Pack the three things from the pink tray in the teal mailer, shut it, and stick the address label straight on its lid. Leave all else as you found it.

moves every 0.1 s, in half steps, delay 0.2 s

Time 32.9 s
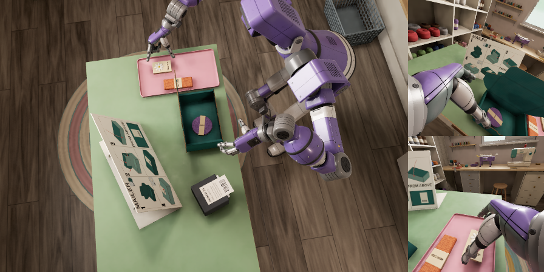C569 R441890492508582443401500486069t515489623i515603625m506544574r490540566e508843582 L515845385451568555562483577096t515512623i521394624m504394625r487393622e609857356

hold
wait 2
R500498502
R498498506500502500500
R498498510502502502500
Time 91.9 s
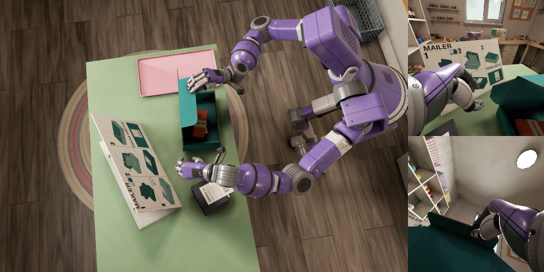C569 R480849431415522452476403496000t515540624i520552626m505552625r488552621e555881523 L476862365482581556597507521030t515476624i521431626m504430625r488430622e575860346

Rt499500500i499500500m499500500r500500501
Rt500499500i500501500m500501500r500501500
Rt500498500i500502500m500502500r500502499
Rt500498500i500502500m501502500r500503500
Rt500498500i500502500m500503500r500503500
Rt500492500i500509499m500508500r500508500
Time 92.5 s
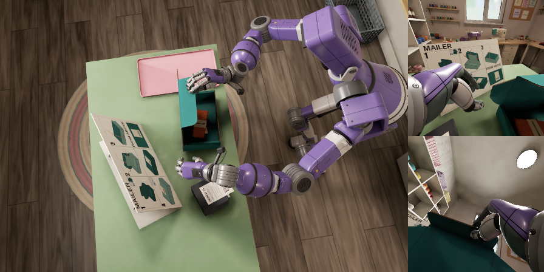C569 R479850431415522452476403496003t515537625i520555626m505555626r488554621e555881523 L476862365482581556597507521030t515476624i521431626m504430625r488430622e575860346

Rt500488500i500516498m500511499r500509499
Rt500488500i500517499m500512500r500513500
Ri500509499
Ri500501500m499504500
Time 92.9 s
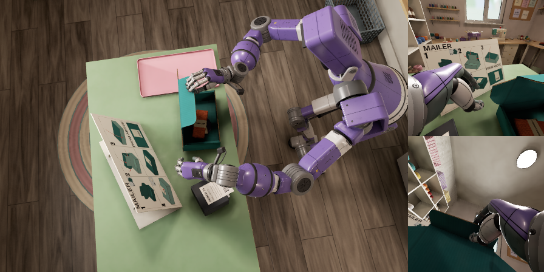C569 R479850431415522452476403497026t515527625i520570625m505566625r488565621e555881523 L476862365482581556597507521030t515476624i521431626m504430625r488430622e575860346

Rr500502500
R508496504i500498501e500490510
R522492512
R534486524500500498500
